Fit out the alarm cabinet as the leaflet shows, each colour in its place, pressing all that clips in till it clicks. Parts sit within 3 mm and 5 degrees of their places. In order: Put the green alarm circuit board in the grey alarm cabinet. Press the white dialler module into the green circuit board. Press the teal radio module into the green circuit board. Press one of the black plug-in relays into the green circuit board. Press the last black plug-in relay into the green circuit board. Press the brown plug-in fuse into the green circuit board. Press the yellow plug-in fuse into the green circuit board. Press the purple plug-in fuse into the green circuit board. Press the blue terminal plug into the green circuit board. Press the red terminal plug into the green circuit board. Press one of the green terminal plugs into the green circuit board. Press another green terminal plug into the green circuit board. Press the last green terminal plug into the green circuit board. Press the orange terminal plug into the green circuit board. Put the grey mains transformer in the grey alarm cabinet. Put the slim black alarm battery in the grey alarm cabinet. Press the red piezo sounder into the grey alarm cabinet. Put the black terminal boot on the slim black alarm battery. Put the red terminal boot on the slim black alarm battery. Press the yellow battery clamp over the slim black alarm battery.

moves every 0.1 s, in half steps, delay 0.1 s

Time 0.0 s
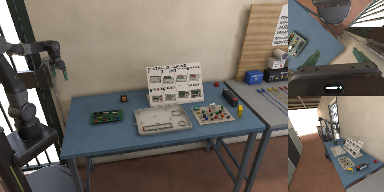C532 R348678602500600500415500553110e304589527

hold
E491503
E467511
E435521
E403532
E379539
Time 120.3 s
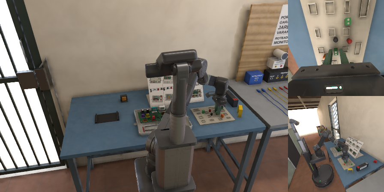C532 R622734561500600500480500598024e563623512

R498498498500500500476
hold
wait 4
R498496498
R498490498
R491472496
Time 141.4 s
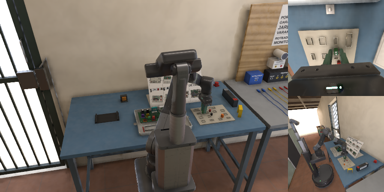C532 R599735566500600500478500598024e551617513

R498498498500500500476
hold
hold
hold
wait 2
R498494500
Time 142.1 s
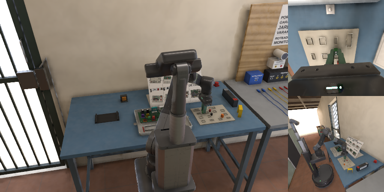C532 R599735566500600500478500598012e551617513

R498488500
R493472496
R481450494
R453442490
R418448483500502500500
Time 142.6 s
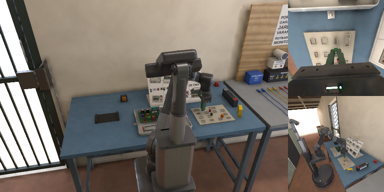C532 R596727565500600501478499598012e548614510

R394464478
R384480476500502500500
R382492478
R382496478500502502500
R381498475500504502500
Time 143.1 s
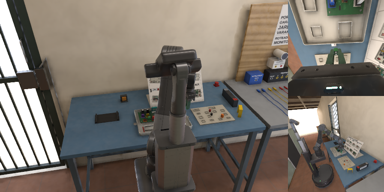C532 R566720560500600500480500598012e532603499

R380498475
R382500476500502502500
R384502476500502502500
R392504480
R402508482500502500500
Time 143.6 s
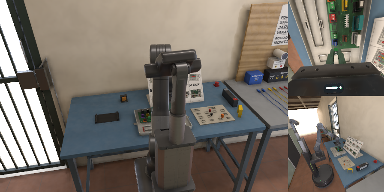C532 R533721554500600500482500598012e517597490

R422516484
R449526490500502502500
R473526494
R490518498
R498508498
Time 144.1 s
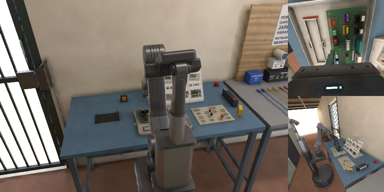C532 R518726551500600500484500599012e510597490

hold
R500500500
hold
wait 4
R502500498
hold
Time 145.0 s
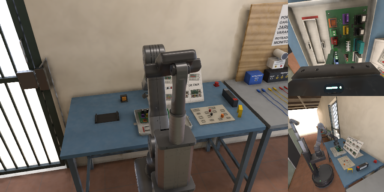C532 R518727551500600500484500599012e510598492

hold
hold
R500508498
R500518498
R500522498
R500518498
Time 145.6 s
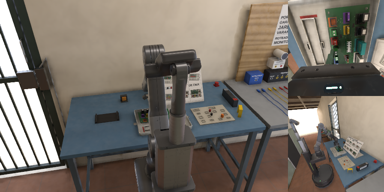C532 R518730551500600500484500599012e510599493

R500516498
R500518498
hold
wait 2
R500502498
R500498498
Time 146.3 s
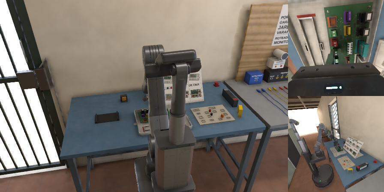C532 R518732551500600500484500599012e509600496

R500496498
hold
hold
R500496498500500500514
R500496498500500500512
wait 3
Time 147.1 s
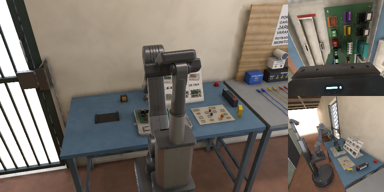C532 R518732551500600500484500599022e509600496

hold
R500496498
R500490498
R504478499
R513464498500504500500
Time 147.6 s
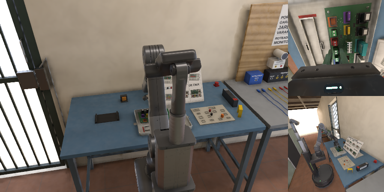C532 R518730551500600500484500599024e509599495

R539460498502514500500
R574468499500524500500
R602480501500532500500
R618490502500538500500
R624496501498540500500
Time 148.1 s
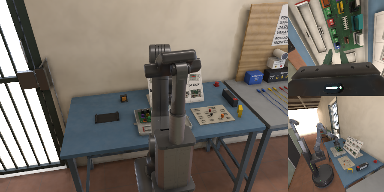C532 R537722551499600501505500600024e516597489

R624498501500542500500
R624500501500542498500
R624500501500540498500
R624500501498540498500
R626500501498542498500
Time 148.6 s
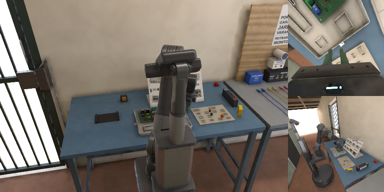C532 R572722552498600500543500590024e532600495

R624500501500542498500
R625500499500540498500
R622500501500540498500
R620502500500540498500
R610504500498536498500
